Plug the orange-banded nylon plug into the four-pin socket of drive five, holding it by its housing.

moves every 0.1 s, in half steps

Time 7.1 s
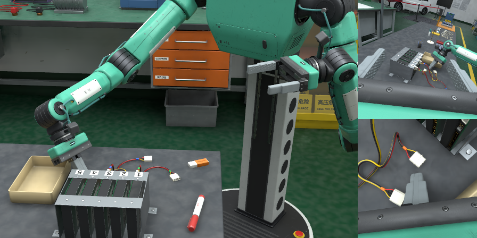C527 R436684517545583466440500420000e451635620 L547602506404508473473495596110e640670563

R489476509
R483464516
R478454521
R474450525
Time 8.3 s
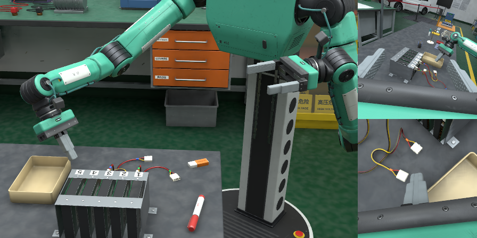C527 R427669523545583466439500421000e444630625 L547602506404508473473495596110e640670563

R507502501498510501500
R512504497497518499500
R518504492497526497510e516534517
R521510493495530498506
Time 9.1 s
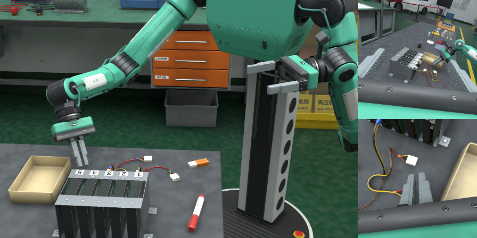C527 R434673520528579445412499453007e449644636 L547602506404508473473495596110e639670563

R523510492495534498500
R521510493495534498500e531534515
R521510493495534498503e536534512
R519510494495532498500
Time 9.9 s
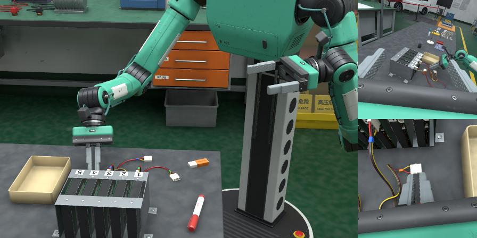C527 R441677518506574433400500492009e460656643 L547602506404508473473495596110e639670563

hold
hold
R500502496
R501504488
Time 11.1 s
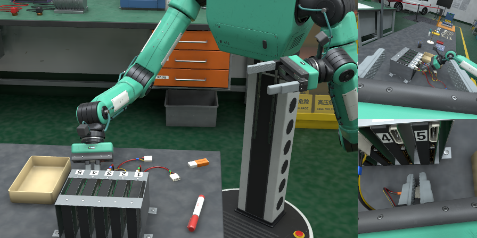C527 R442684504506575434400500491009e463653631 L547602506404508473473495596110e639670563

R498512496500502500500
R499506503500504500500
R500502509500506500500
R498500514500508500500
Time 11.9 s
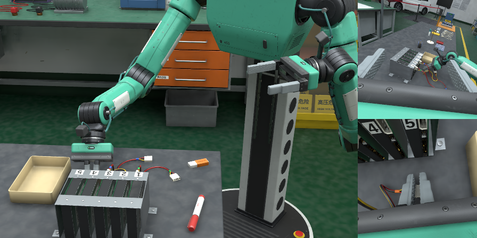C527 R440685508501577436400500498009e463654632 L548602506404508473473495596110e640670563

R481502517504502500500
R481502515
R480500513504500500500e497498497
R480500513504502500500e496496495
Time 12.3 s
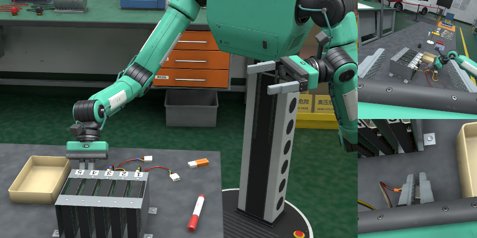C527 R436685510501579438400500499009e462654633 L547602506404508473473495596110e639670563

R482500513504502500500e493494499
R482500514
R486500513503500501500
R492500508
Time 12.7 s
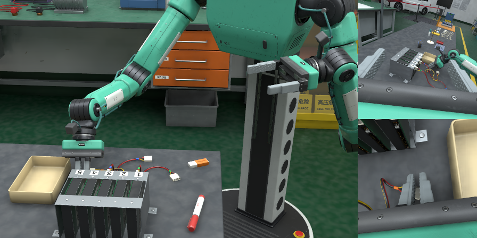C527 R433685512500580440400500500009e460653634 L547602506404508473473495596110e639670563

hold
R499500503
hold
hold
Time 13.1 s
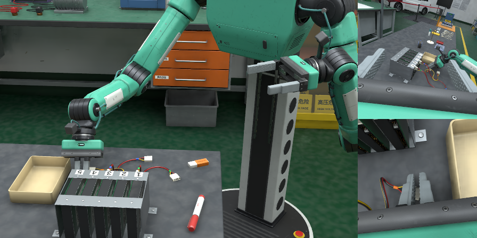C527 R432685512500580440400500500009e460653634 L548602506404508473473495596110e639670563

hold
hold
hold
R500500504
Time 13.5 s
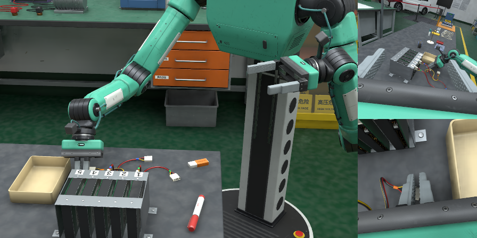C527 R432685512500580440400500500009e460653634 L547602506404508473473495596110e639670563

R500498509
R501494513
R503490516
R502480519
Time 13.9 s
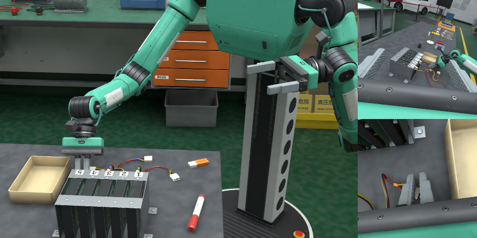C527 R432684515500580440400500500009e460653636 L547602506404508473473495596110e639670563

R500470524500500500509
R497462532498500501500
R496460539496500500510
R493462543
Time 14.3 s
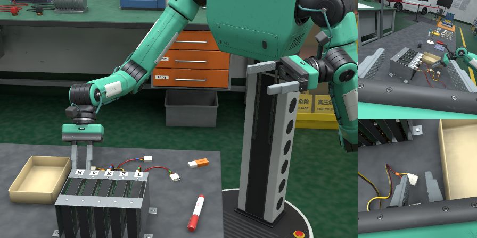C527 R431676522500579439400500500028e457654643 L547602506404508473473495596110e639670563

R494464540497500499500
R496476530497500499500e498504521
R497486519
R500492509
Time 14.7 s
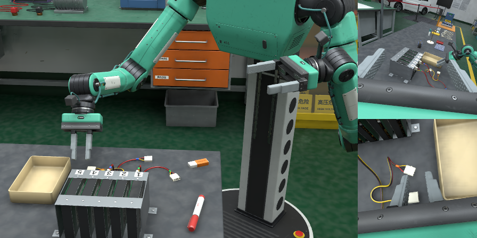C527 R430672528500578438400500500028e456655648 L547602506404508473473495596110e639670563

hold
hold
hold
R502492504499502498500 L491504504499502498500
R502484510499506494500 L475512507499504492493
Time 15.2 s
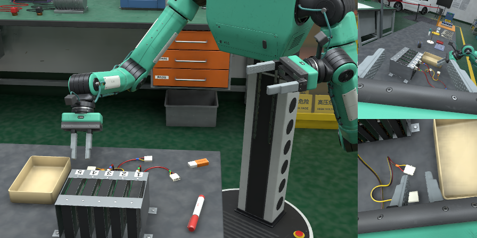C527 R430672528500578438400500500028e455655649 L547602506404508474473495596110e639670563

R500472520498512486500 L450524511498508486500
R498462525499516478500 L428532515496512482494
R500456529499518474500 L414540519495516478500
R500452530497522473500 L410544518495516474494
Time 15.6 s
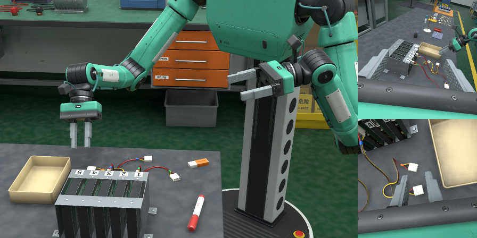C527 R430664533504577437402515512028e455655650 L532610508404521482482500598097e633668555

R501450532497522473500 L410544518495516474500e440484450
R499450533499520472500 L410542518495516474494
R501450532499520472500e504504498 L408544519495516474500
R501450532499522472500e507504497 L410544518496516476494
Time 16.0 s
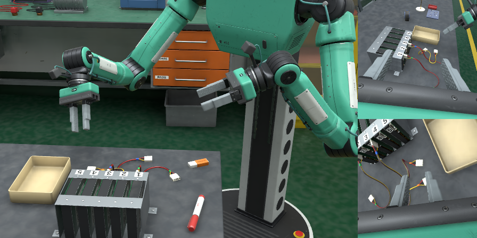C527 R429653540510575434411536528028e455656652 L511620511408539492494506600085e620664544

R501450532499522472500e504502498 L410544518496516476500
R501448532499520472500e501500497 L410544518495516474494
R500450530499520472500e502500495 L409544517495516474500
R500450530499520474500e501500493 L411542516493516475494
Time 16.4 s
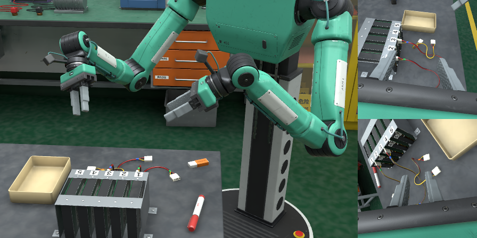C527 R429643547514571432426554541028e456656653 L491630514417556502508509599073e604658537

R501454528500520476500 L413542517493516475500
R501458526499518478500 L415542516496514476493
R502468519497512484500 L412542515496516476500
R500482511500506489500 L412540515496516476494e406454496
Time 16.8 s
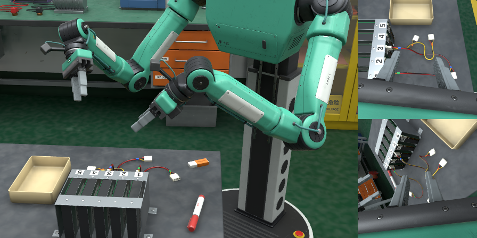C527 R429634553516568429442565549028e457657652 L471640517430571509522509597060e586650532

R502492504500502496500 L412540515495516474500e403450504
L412542515495516474494
L415540516494514476500
L417540515495514478496
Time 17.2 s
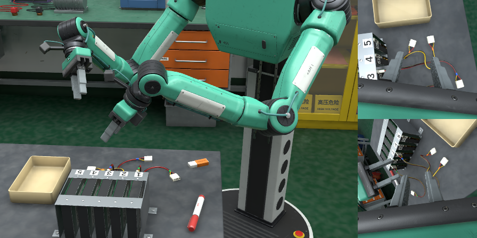C527 R428634553517568429444566550028e457656652 L451650520447584514535506593048e564637533

L426544511496512480500
L439550510497510484500
L455558507499506492500
R504496500 L469564505498502496500
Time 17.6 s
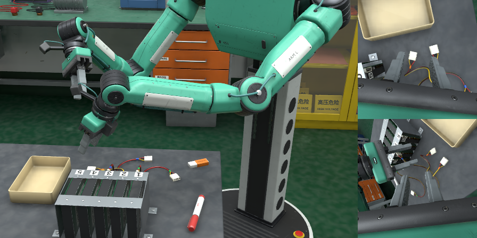C527 R428634553517568429444566550028e457656652 L436662522459590517543503590044e548625538

L479564503
L486558502
L491542504
L495522504
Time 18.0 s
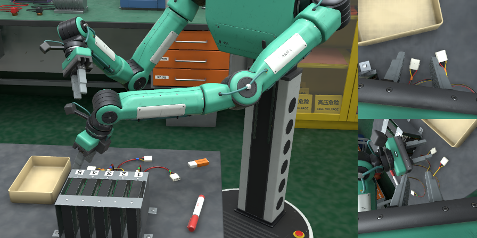C527 R428633553517568429444566550028e457656652 L432675522460590516543503590044e543623543

L501508502
hold
L504498500
hold
R503498501
hold
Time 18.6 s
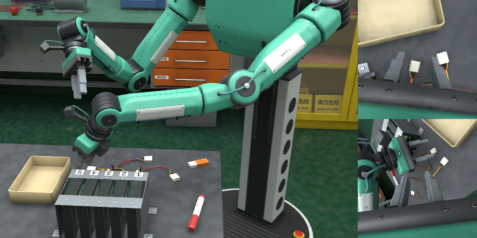C527 R428633553517568429444566550028e457656652 L432677522459590516543503590044e542623544

L505494502
R506496499 L507494501
L507496501
hold
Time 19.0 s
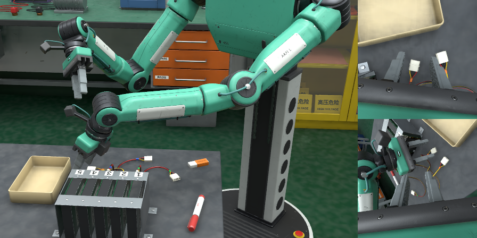C527 R429633553517568429444566550028e457656652 L432676523459590516543503590044e543624543

hold
L503502501
L503508501498500501496
L504518500
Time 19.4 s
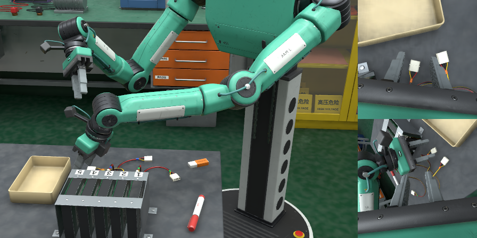C527 R429633553517568429444566550028e457656652 L432677523459590516543504590043e543624543

L506526499501502502494
L504530498
L504528498
L503520501
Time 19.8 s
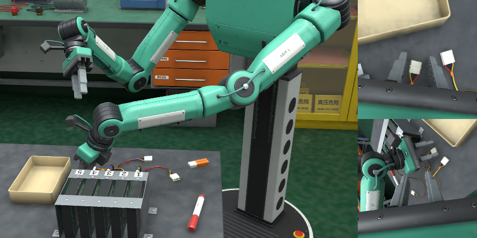C527 R429633553517568429444566550028e457656652 L432683522459590517544503590037e542624545

L505516502
L505508502
L504504500
hold
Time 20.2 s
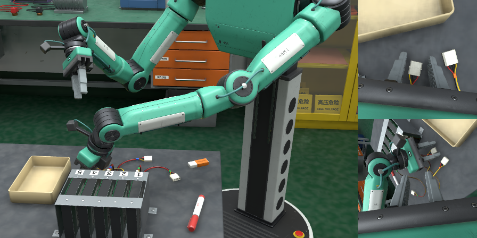C527 R429633553517568429444566550028e457656652 L432687522459590517544504590037e541624546

L504498500500500500463
hold
hold
hold
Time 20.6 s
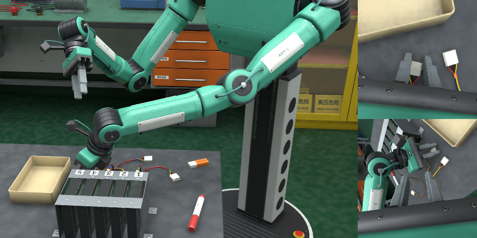C527 R429633553517568429444566550028e457656652 L432687522459590517544503590020e541623546

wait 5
L507498501
hold
L505498502
hold
L505496502
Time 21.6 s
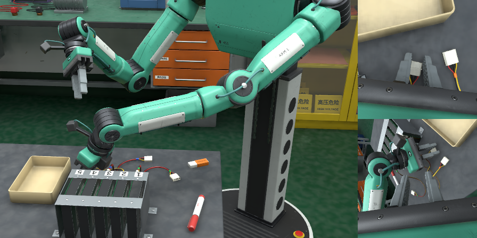C527 R429633553517568429444566550028e457656652 L432687522459590517544504590020e541624546

L505490502
L503478503e495498504
L503462503
L503450503502496499500
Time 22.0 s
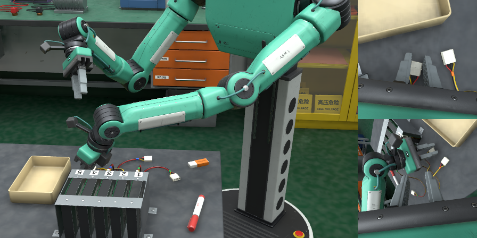C527 R429633553517568429444566550028e457657652 L432683522459590517544503590020e542625545

L506450499506488499500
L506456499512482501500
L506464499517476499500
L507468501520472500500
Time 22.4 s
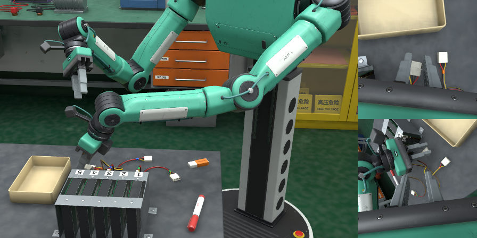C527 R429633553517568429444566550028e457657652 L433674522457589518531496595020e545625543

L507470501520470500500
L506472499522468499500
L506470499522470499500
L509470500522470499500
